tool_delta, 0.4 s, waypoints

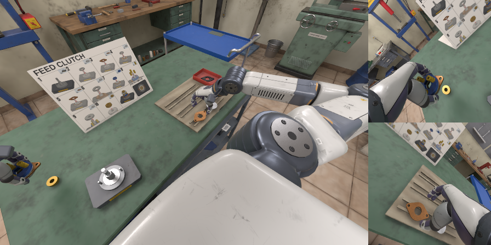R 83 475 468, 0 100 1, -74 -1 67, 67, tips 15 6 124, 24 88 126, 6 88 126, -10 40 66, -21 39 60. L -485 421 144, -1 100 1, 62 2 -78, 51, tips 16 -14 124, 24 -79 125, 7 -80 126, -10 -43 56, -22 -42 51. Base. Camera 548, 0 78 62, 100 0 0

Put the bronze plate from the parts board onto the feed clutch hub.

R508495500501501497501t500500500i500500500m500500500l500500500 L500500498500500500485t500471493i498516498m500514497r500500500l500500500 B500500500
